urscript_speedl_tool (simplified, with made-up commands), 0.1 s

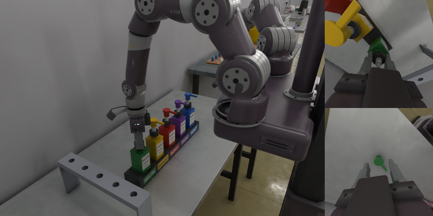R 360 627 1207, 0 100 0, 20 0 -98, 56. L -101 515 715, 0 100 0, 12 0 -99, 37. Base. Camera 688, -1 46 89, 100 3 0

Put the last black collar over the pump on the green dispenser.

right: speedl(in_tool([0.000, 0.000, 0.000, 0.00, 0.00, 0.00]), a=5)
right: rq_move(102)
left: speedl(in_tool([0.000, 0.000, 0.000, -0.01, -0.01, 0.23]), a=5)
left: rq_move(182)
set_base([0.000, 0.000, 0.00])
